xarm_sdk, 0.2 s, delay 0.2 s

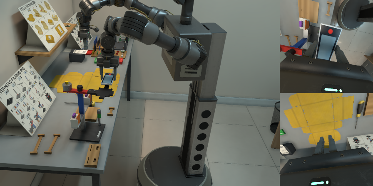R 619 -341 298, 0 1 -100, 13 99 1, 15. L 485 150 317, 0 0 -100, -98 22 0, 57. Base. Camera 519 1489 1002, -13 -85 -50, -99 13 4
right.set_servo_cartesian([619.1, -340.9, 297.8, 179.7, -0.1, 172.6])
right.set_gripper_position(118)
left.set_servo_cartesian([485.1, 150.0, 317.4, -179.7, -0.1, -102.5])
left.set_gripper_position(444)
base.move(0.0, 0.0, 0.0)

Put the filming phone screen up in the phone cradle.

right.set_servo_cartesian([619.1, -340.5, 297.9, 179.8, -0.1, 172.6])
left.set_servo_cartesian([495.0, 221.1, 316.6, -179.8, -0.2, -104.0])
left.set_gripper_position(367)
